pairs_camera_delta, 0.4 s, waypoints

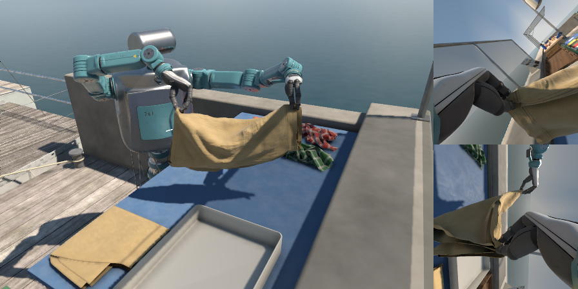R -123 -123 1069, 2 97 -23, 100 -3 -7, 0, tips 15 33 125, 21 47 125, 4 48 126. L 267 -131 1064, 2 97 -22, 11 22 97, 3, tips 14 -33 125, 22 -51 126, 4 -51 126. Base. Camera 752, -3 -89 -46

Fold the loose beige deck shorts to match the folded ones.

R: position x=+0 y=+0 z=+0 rotation rx=+0.0 ry=+0.0 rz=+0.0 thumb thumb_x=+6 thumb_y=+38 thumb_z=-18 index index_x=-4 index_y=-23 index_z=-13 middle middle_x=+1 middle_y=-13 middle_z=-8 | L: position x=+0 y=-1 z=+0 rotation rx=-0.1 ry=+0.0 rz=+0.0 grip=-3 thumb thumb_x=+6 thumb_y=-39 thumb_z=-19 index index_x=-5 index_y=+27 index_z=-14 middle middle_x=+1 middle_y=+13 middle_z=-8 | base forward=+0 left=+0 turn_left=+0.0
